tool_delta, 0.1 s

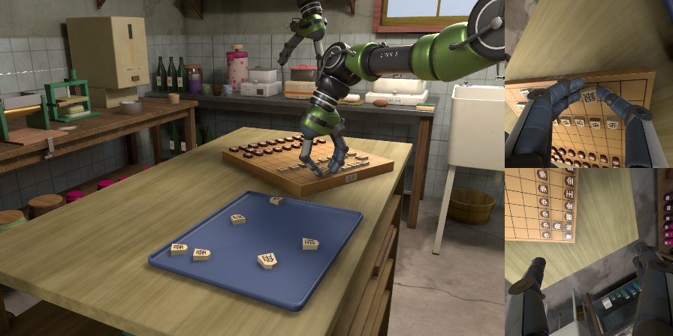R 147 100 1285, -21 96 16, -69 -26 67, 126, tips 0 -75 146, 12 74 147, -12 74 147. L 167 300 907, 18 98 13, -93 21 -30, 19, tips 0 19 146, 12 -15 146, -12 -19 147. Base. Camera 349, 0 31 95, 100 1 0

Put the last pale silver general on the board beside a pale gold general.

R500500500500500500500 L500499492500500500507t500504500i500495500m500497500 B500500500
